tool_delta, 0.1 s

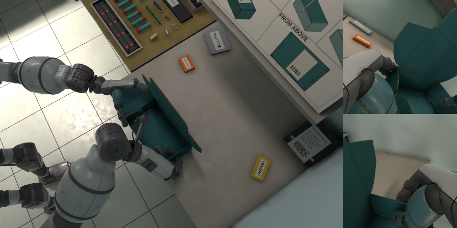R -50 889 159, 33 88 34, 57 10 -82, 7, tips 22 45 150, 30 71 153, 6 73 153. L -165 892 327, 54 35 -77, -82 1 -57, 119, tips 21 15 151, 30 -136 150, 6 -134 155. Base. Camera 934, -6 94 33, 100 6 0

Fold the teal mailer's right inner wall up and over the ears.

R499501502502500501493t504527489i499481492m500489496 L499499501500500499495t499472503i500520506m499526502 B500500500
